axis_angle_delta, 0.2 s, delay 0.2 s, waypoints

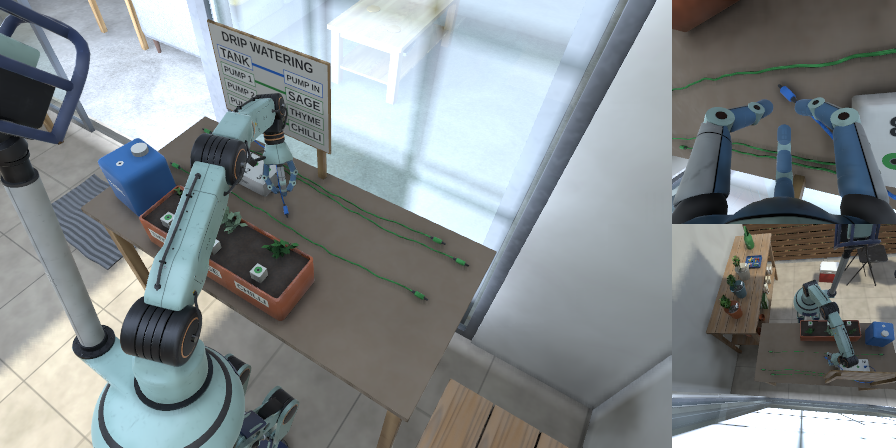R 524 158 860, -29 -32 -90, 61 67 -44, 30, tips 0 -23 146, 20 12 146, -20 12 147. Base. Camera -181 -505 1855, 53 35 -77, 55 -83 0

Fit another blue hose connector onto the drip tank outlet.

position: -0.4 -0.3 -1.5; rotation: 0.12 -0.11 -0.99 0.5; gripper: 0.1; thumb: 0.0 0.9 -0.4; index: -1.2 -0.7 -0.6; middle: 1.2 -0.8 -0.6
base: 0.0 0.1 0.0
